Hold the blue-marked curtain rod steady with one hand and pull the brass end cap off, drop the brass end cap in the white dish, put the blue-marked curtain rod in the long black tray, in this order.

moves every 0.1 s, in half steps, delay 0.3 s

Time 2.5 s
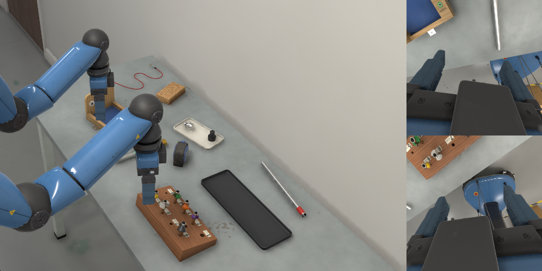C538 R480728491500600500517500401094e426692437 L436742591500600500517500401094e389706531

hold
B501502501
B505506504
B510512509
B515518514
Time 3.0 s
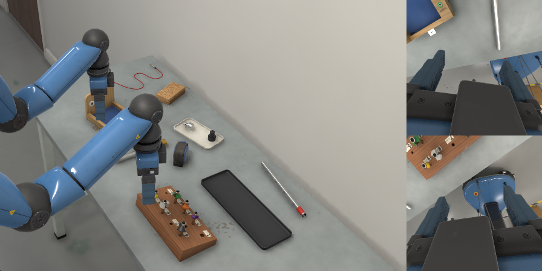C538 R480728491500600500517500401094e426692437 L436742591500600500517500401094e389706531

B519524517
B523529520
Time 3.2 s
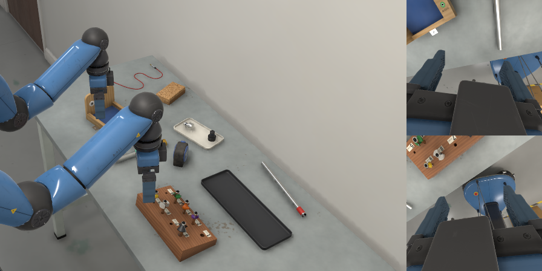C538 R480728494500600500518500402094e426692439 L436741593500600500518500402094e389706532

B526533524
B529536527
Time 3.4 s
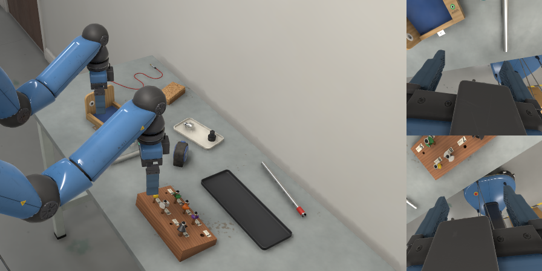C538 R482728502500600500520500402094e429692445 L435741600500600500520500402094e390706537

B530539529
B532542530
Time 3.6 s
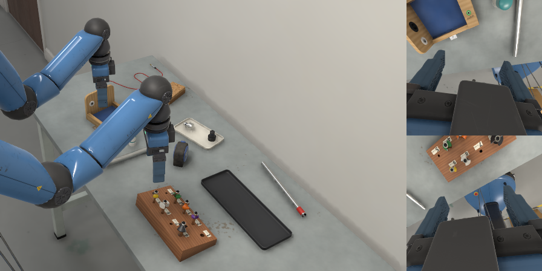C538 R485728514500600500524500403094e433692454 L434742611500600500523500403094e391706545

B533542530
B533543531
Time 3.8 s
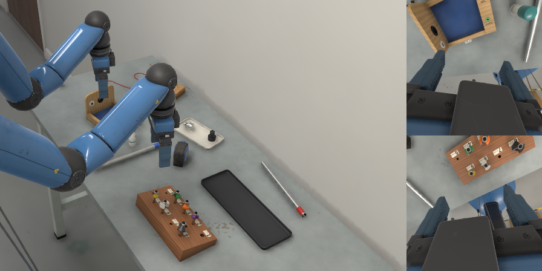C538 R487728529500600500528500404094e438692466 L432742624500600500528500404094e392706556

B532542531
B532540530
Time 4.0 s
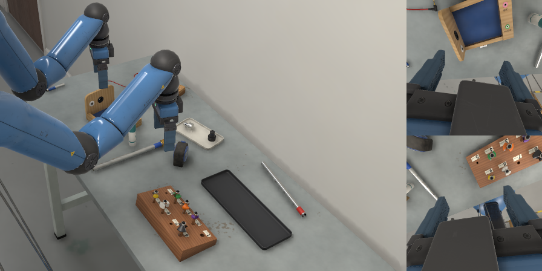C538 R488728546500600500532500405094e442692480 L430741637500600500532500405094e392706568

B530538528
B527535525
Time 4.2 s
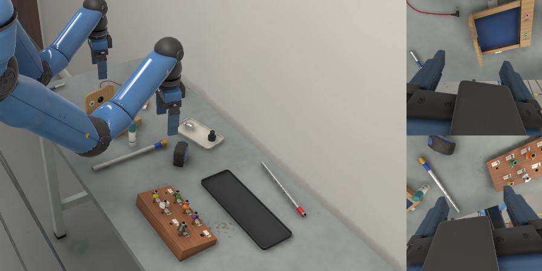C538 R489728563500600500537500407094e446692495 L426742652500600500537500407094e392706580

B523530522
B520525519
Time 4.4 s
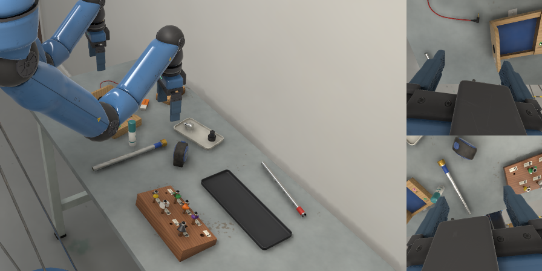C538 R489728579500600500541500409094e450692510 L422742665500600500541500409094e391706592

B517521515
B512515511
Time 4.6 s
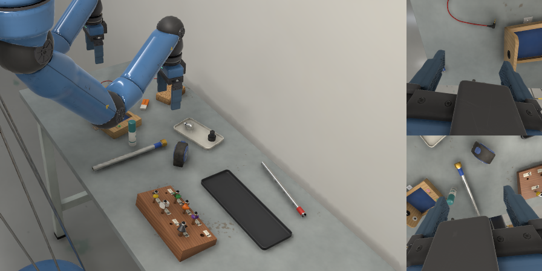C538 R489728593500600500544500410094e452692522 L418742676500600500544500410094e390706602

B507509507
hold
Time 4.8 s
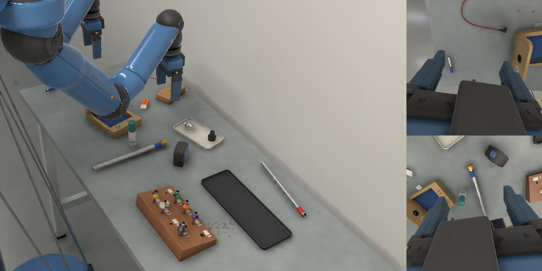C538 R488728602500600500547500412094e453692532 L415742683500600500547500412094e389706609

hold
hold
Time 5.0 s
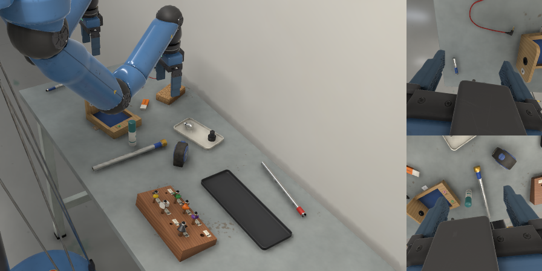C538 R487728608500600500548500412094e454692538 L413742688500600500548500412094e388706614

R500498497
hold
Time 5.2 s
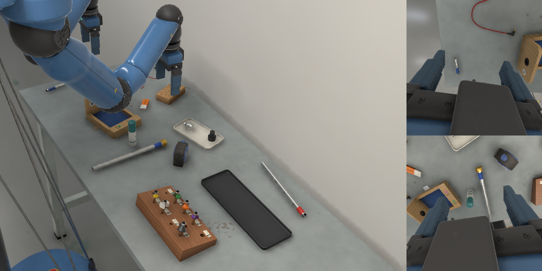C538 R487728608500600500548500413094e454692539 L413742688500600500548500412094e388706615

hold
hold
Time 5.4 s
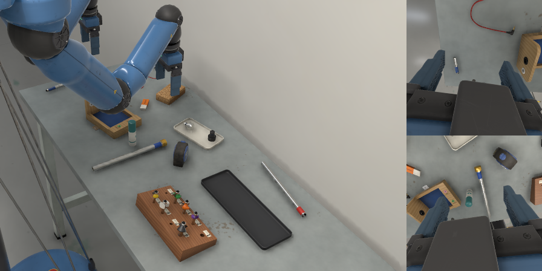C538 R487728607500600500548500413094e454692539 L413741687500600500548500412094e388706615

hold
hold
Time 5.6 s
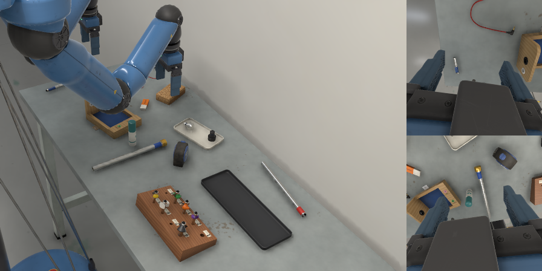C538 R487728607500600500548500413094e454692539 L413742687500600500548500412094e388706615

hold
R494508495504500498460 L511498495501510498460
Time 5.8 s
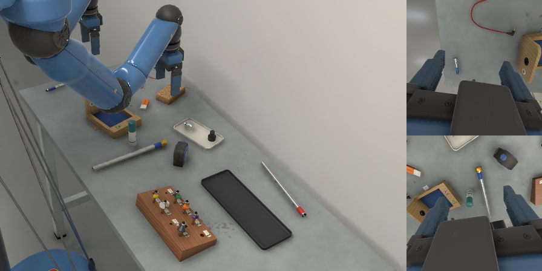C538 R487728608500600500548500413094e454692539 L413742688500600500548500412094e388706615

R485518489504498498460 L524500491502522497500
R472534477500496500460 L543500482505540494500
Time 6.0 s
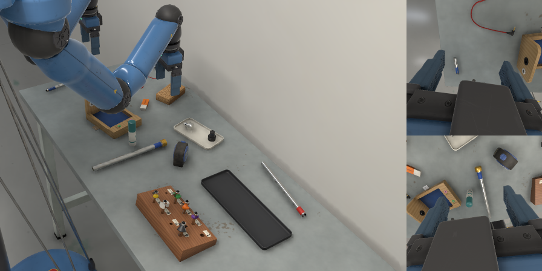C538 R487728607500600500548500413094e454692539 L413742688500600500548500412094e388706615

R460548463496496502465 L561498475508556489500
R450562453497496500500 L575496468508568486500
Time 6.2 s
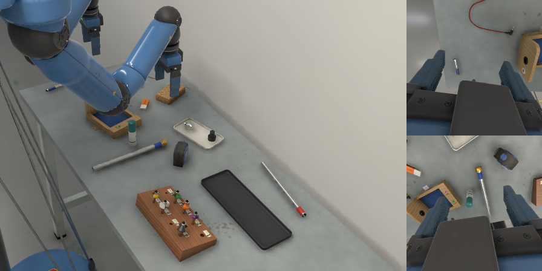C538 R486729607501600502549501413093e453693538 L415742687501600501543500410094e388706615

R444568451500494500500 L582496463505576484500
R444576451500494500500 L583496462503578482500
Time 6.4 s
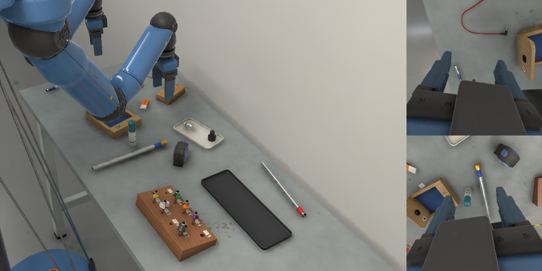C538 R483734604500600501550500413064e451696535 L420742685504600502527501404067e389706613

R448580457500496500500 L584498463500578483500
R460578466 L583498462497578483500
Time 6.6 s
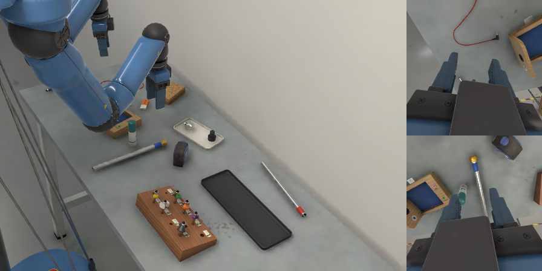C538 R477741598500600500552500414051e447700529 L429741681510599503499503400054e390707611

R472568477500498500500 L581498460496578482500
R485550487 L577496462495572484500
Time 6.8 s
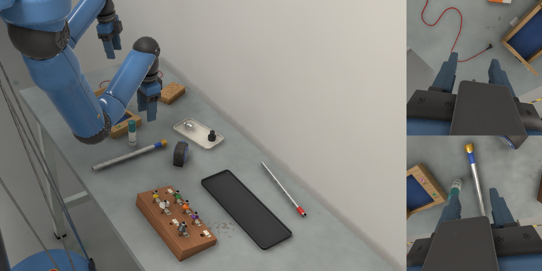C538 R470750593500600500553500415051e442705522 L439741677517598500469505405054e391707610

R493532492 L565496466492564487500
R497514498 L546498474493546492500
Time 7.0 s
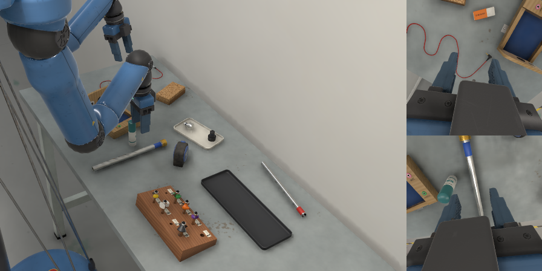C538 R466758590501600500554500416051e439707516 L448741672522597492442507419054e394706611

L528498486496528495500
L512498494498514496500
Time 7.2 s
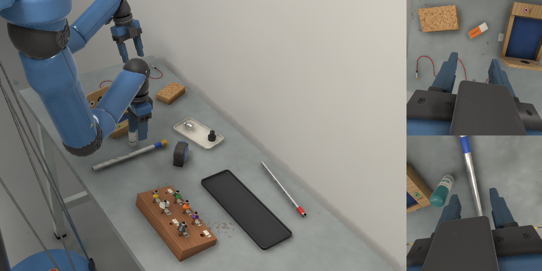C538 R465763589501600500554500416051e438708514 L456741668524596484423509437054e397705613

L501498498
hold
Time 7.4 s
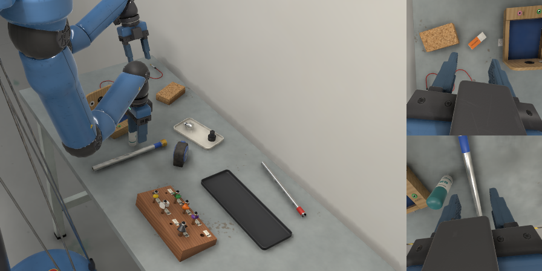C538 R465764588500600500554500416051e438708513 L461741666523595478414509449054e400703615

R500500500
R498502499500500500487
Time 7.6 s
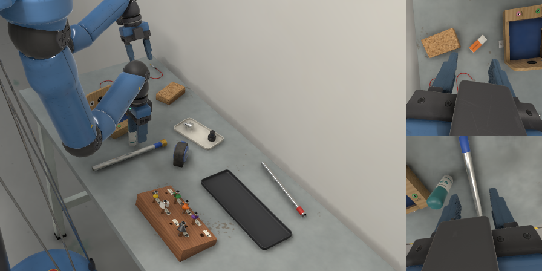C538 R465764588500600500554500416051e438708513 L462740665524594476412510453054e402702616

R492508494
R479518487
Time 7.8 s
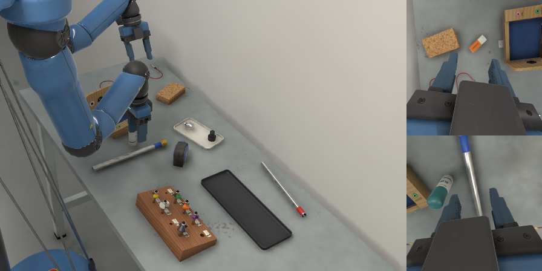C538 R465764588501600500554500416051e438708513 L462740665524594476413510453054e401702616

R461536476502498501500
R446552465
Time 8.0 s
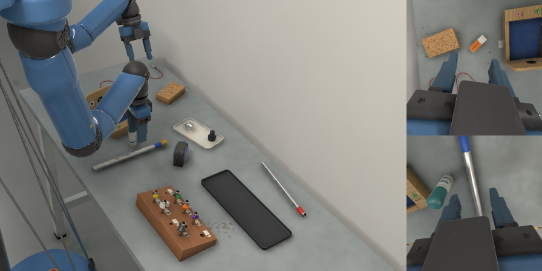C538 R465765588500600500554500416051e438708513 L462740665524594476413510452054e401702616

R444562464
R454564471
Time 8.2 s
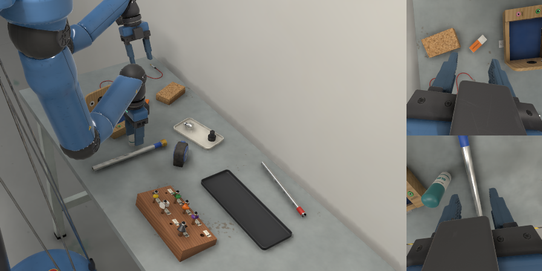C538 R462767587500600500555500416042e437709512 L462740665524594476413510452054e401702616

R475550484
R494534495499500502463
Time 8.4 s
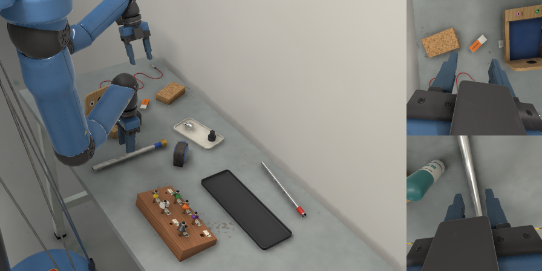C538 R455774582500600500555500417038e434710507 L462740665524594476413510452054e401702616

R500518500
hold
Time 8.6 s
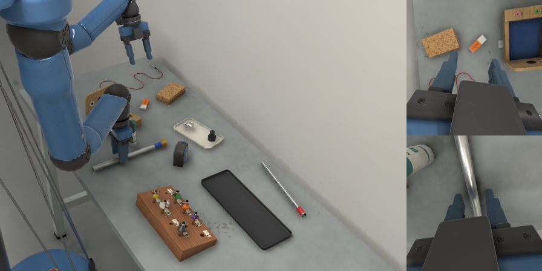C538 R451781580500600500555500417038e432711503 L461740665524594476413510452054e401702616

hold
hold
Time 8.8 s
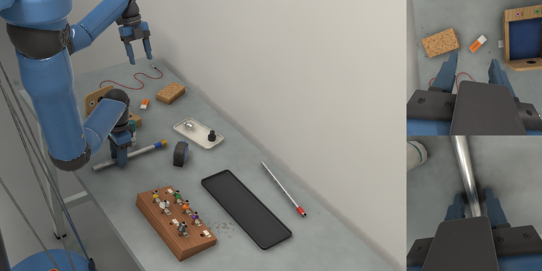C538 R450784579500600500555500417038e432711503 L462740665524594476413510452054e401702616

hold
hold
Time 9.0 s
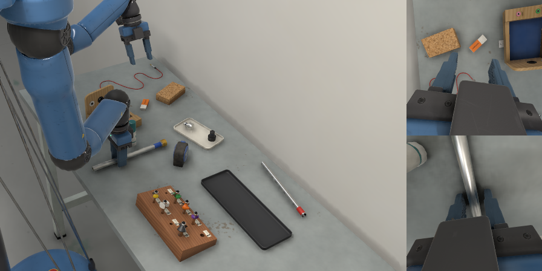C538 R451784580499600500555500417026e432711503 L462740665524594476413510452054e401702616

hold
R500496500
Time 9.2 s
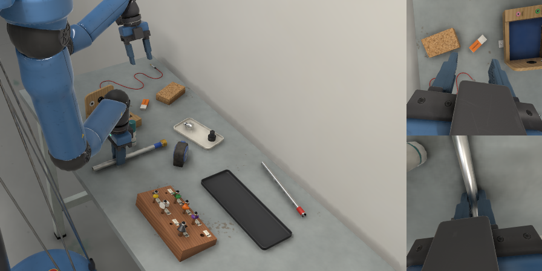C538 R450784580499600500555500417015e432711503 L462740665524594476413510452054e401702616

R503484500
R506468499 L500500497
R508440496 L505500486
R514412495501498498500 L515498473
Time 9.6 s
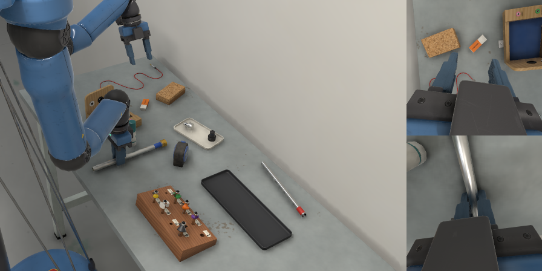C538 R450784579499600500555500417015e432711503 L462740665524594476413510452054e401702616

R529398491501490498500 L525498452
R545400486500480500500 L538498431
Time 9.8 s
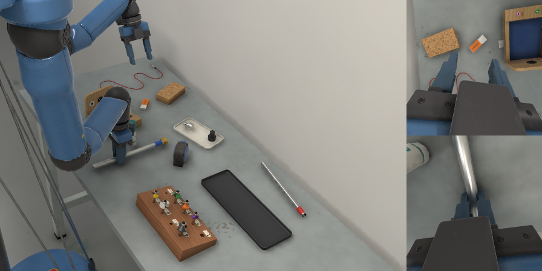C538 R451781579499600500555500417015e432711503 L462740665524594476413510452054e401702616

R573426479500462500500 L548500414
R598456471498442499500 L554500403
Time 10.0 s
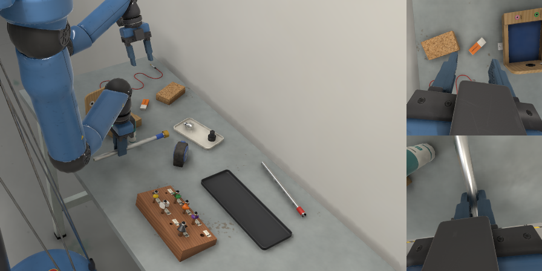C538 R452771579499600500555501417015e432711501 L463740662524594476413510452054e401703614

R611480467500432497500 L555500401
R615492468501430498500 L555500401
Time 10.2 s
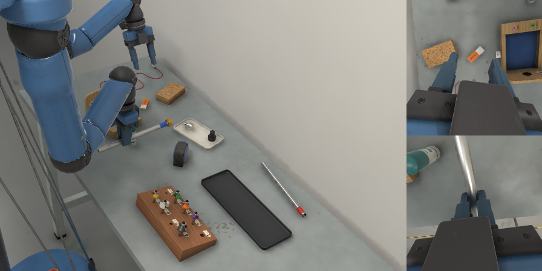C538 R457760578499600501562501421015e433711502 L467740655524594476413510452054e402704611

R616500466501428498500 L554500403
R616500466501428498500 L555498401
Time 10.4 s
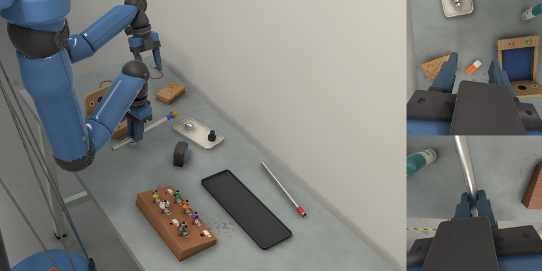C538 R468755574498600500577501437015e436711503 L473740644524594477413510452054e402706606

R615498465501428498500 L553500400
R614498467501428498500 L553500405
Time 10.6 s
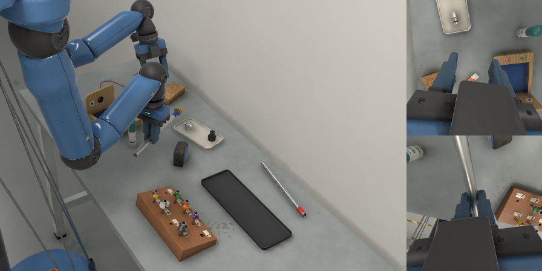C538 R480754571498600500592502460015e439710504 L479740633523594477413510452054e403706601

R607500469501434498500 L549498412
R595500473501442498500 L542498422
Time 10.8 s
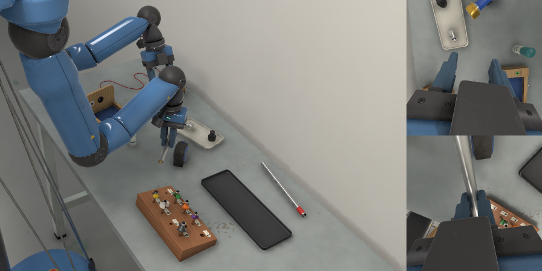C538 R493755567497600500599503487015e444709506 L486740622524594477413510452054e405707598

R567498480501458498500 L530500445
R541496488501474498500 L516500467
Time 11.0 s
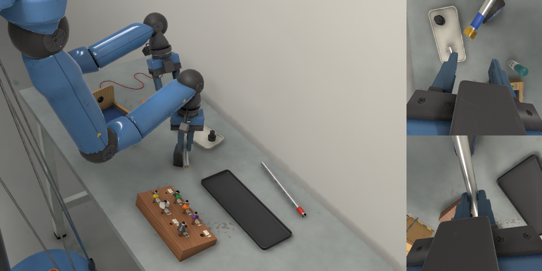C538 R506755563497600500599503515015e450707509 L491741611524594477413510452054e407706595

R518498496501488498500 L505498486
hold
